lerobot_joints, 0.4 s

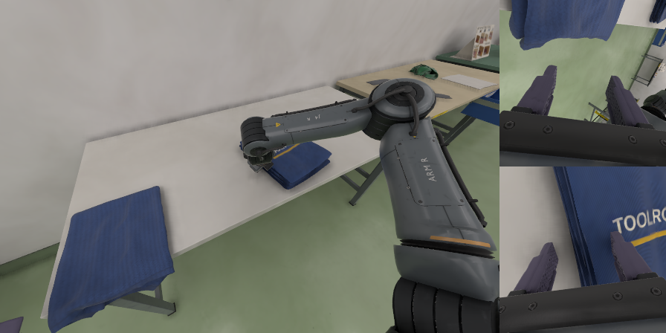R joints 126 47 -132 107 -81 -17 -35, 543 -432 850, 36 -50 -79, -12 -86 49, 70. L joints 115 55 -116 83 -67 65 -66, 501 266 908, -20 -76 -62, -16 -60 79, 65. Torso joints 198. Base. Head -43 46. Camera 219 -56 1333, 51 -48 -72, -68 -73 0
{"right_j1.pos": 126.2, "right_j2.pos": 47.0, "right_j3.pos": -132.3, "right_j4.pos": 106.7, "right_j5.pos": -81.5, "right_j6.pos": -17.5, "right_j7.pos": -34.6, "right_grip.pos": 74, "left_j1.pos": 114.6, "left_j2.pos": 55.2, "left_j3.pos": -116.0, "left_j4.pos": 83.1, "left_j5.pos": -67.4, "left_j6.pos": 64.5, "left_j7.pos": -66.5, "left_grip.pos": 69, "t1.pos": 197.7, "forward.pos": 0.0, "left.pos": 0.0, "turn_left.pos": 0.0, "pan.pos": -43.0, "tilt.pos": 45.9}

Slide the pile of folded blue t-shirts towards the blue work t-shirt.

{"right_j1.pos": 127.6, "right_j2.pos": 42.0, "right_j3.pos": -134.5, "right_j4.pos": 109.1, "right_j5.pos": -80.4, "right_j6.pos": -13.9, "right_j7.pos": -28.0, "right_grip.pos": 73, "left_j1.pos": 114.8, "left_j2.pos": 55.3, "left_j3.pos": -116.1, "left_j4.pos": 83.2, "left_j5.pos": -67.6, "left_j6.pos": 64.6, "left_j7.pos": -66.6, "left_grip.pos": 69, "t1.pos": 197.1, "forward.pos": 0.0, "left.pos": 0.1, "turn_left.pos": 0.0, "pan.pos": -42.9, "tilt.pos": 45.9}
